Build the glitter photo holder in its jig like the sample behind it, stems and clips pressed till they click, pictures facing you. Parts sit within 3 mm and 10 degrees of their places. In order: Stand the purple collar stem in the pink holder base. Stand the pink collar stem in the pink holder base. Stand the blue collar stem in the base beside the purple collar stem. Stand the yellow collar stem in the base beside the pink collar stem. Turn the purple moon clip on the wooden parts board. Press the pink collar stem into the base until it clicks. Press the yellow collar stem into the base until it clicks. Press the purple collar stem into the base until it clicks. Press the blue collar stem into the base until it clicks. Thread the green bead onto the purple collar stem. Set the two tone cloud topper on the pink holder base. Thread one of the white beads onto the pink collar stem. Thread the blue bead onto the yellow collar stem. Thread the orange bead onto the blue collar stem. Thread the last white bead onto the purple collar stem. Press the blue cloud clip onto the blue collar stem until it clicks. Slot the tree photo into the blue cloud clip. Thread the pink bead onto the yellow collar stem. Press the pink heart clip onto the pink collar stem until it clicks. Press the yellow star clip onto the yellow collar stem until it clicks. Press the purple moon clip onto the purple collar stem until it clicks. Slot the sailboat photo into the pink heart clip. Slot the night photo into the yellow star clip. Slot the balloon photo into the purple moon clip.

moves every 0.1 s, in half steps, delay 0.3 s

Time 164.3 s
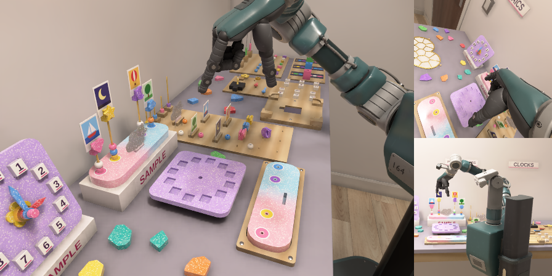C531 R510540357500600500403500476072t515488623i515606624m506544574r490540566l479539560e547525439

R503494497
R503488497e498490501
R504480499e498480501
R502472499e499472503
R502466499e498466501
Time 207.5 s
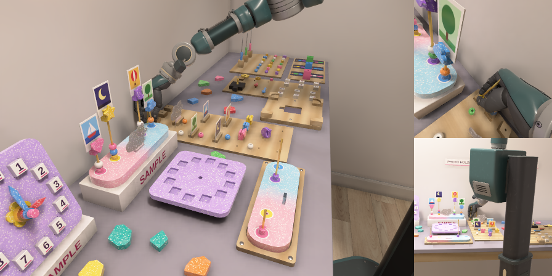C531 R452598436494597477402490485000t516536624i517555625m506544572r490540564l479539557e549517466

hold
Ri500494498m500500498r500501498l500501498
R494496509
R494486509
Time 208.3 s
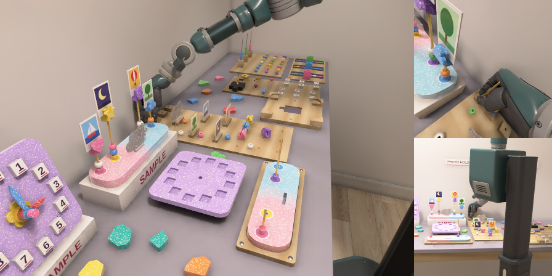C531 R452598435496597476401492485000t516539623i516554625m506544567r490541559l479541553e550516467

R519414503t500506498i501493497m500501498r500501498l500501499
R550434497t500506498m500501497l500501498e531444549
R588460482501496494500t500506498r500501498
R610470468
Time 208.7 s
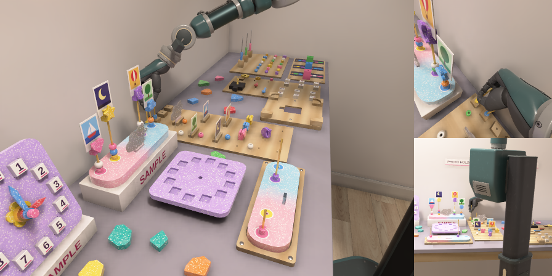C531 R453585436497597474401493485000t516540623i517551624m506544566r490542558l479541553e551509472

R617476459t500499501i500502501m500498510r500498509l500497508
R612482454500498500500t500501501i500500501
R606488447t500502501i500499501
R601490440500498500500t500504500m500501503
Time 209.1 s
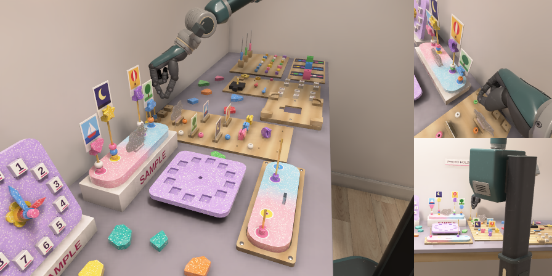C531 R469576433499597475401495484000t515540623i517551624m506545564r490543557l478541551e560498484

R596492434500500502500t500505499i500495499m500501500
R575494444t501508497i502491497m500500497r500500497l501501498
R539496469t500505498i501494498
R510498490m500500497r500500497l501500497
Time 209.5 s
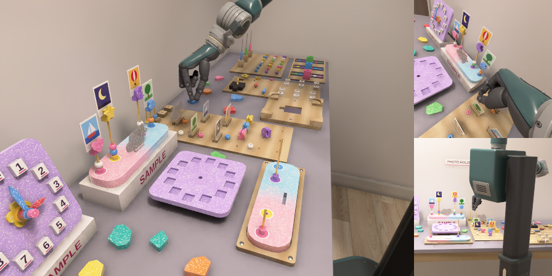C531 R491573422498597475402494483000t515541625i516553626m506543574r490540566l478539559e571496492

Rm500500497r500501498l500500498
R502498500500500500500r500501498l500501498
Ri501496499l500501499
R504498497t500500499i500501500m500500501r500500501l500500501
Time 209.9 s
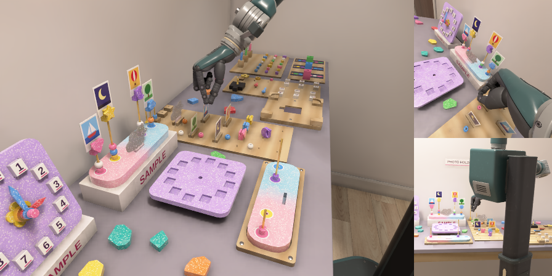C531 R498573417498597475402493483000t515541624i517552626m506543571r490540563l479539557e573497493

Rt500492500i499508500m500500504r500499503
Rt500488500i498516501m500500505r500498503l500500503
Ri498512499m500500504r500499503l500500502
Ri499507499l500500502
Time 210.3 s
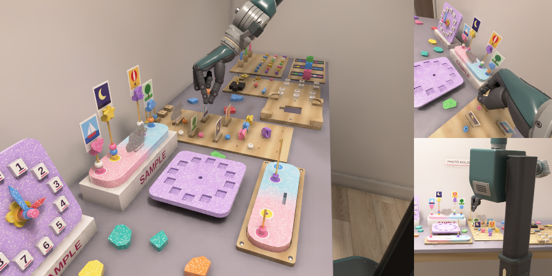C531 R498573417498597475402493483000t515541624i517552626m506543569r490541561l479540556e573496493

hold
hold
Rl501499501
hold
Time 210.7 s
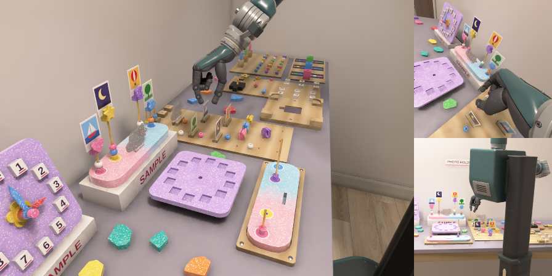C531 R498573417498597475402493483010t515529624i515565625m507543574r490540565l478540559e573497493

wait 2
R492490503
R481482507
R462478515
R445478524500500498500
R424476532
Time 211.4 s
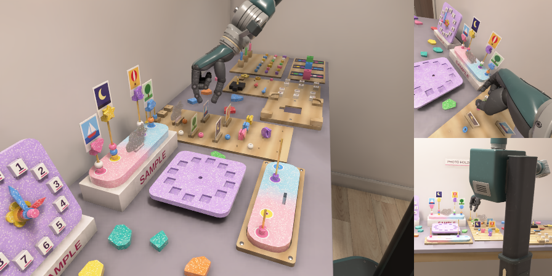C531 R497572418498597475402493483011t515529624i515565625m507543574r490540566l479539560e573496493

R411476538500498498500
R404482541500498498500
R402488542500498498500
R403502539500500498500
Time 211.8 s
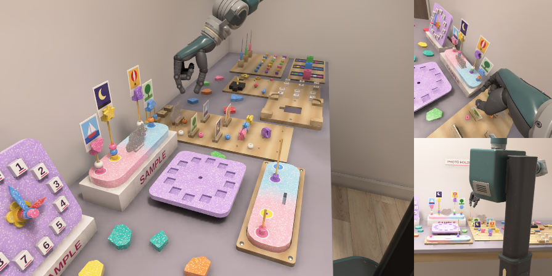C531 R483567423499597475402495483011t515529624i515565625m507543574r490540566l479539560e570495491

R409512538500500498500
R428528531
R451534523500500500500
R474538513500500500500e472524466
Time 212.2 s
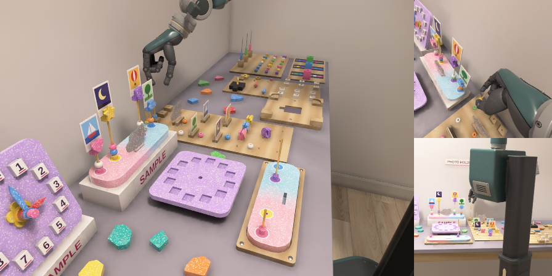C531 R462566432502597474402497482011t515529624i515565625m507543574r490540566l479539560e560497484

R485532509
R487532508
R489528508
R491520508
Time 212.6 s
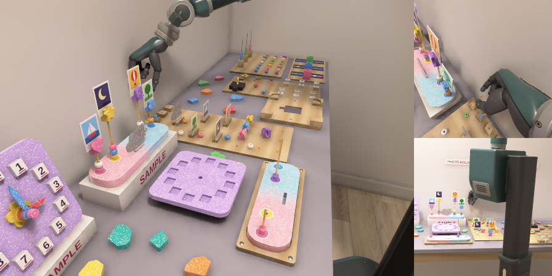C531 R453573435500597475402496483011t515529624i515565625m507543574r490540566l479539560e552502476

Rr499500501l500500499
hold
hold
Rr500501500
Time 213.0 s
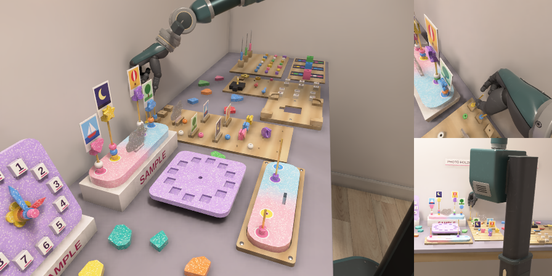C531 R453576436497597476402493484011t515529624i515565625m507543574r490540566l479539560e552503474

hold
hold
R493518507
R494534509
R494552509
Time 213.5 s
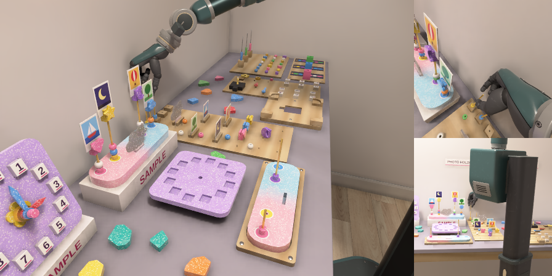C531 R452576436496597476402492484011t515529624i515565625m507543574r490540566l479539559e552503475

R491562508
R491572508
R492574510496496487500
R494564509
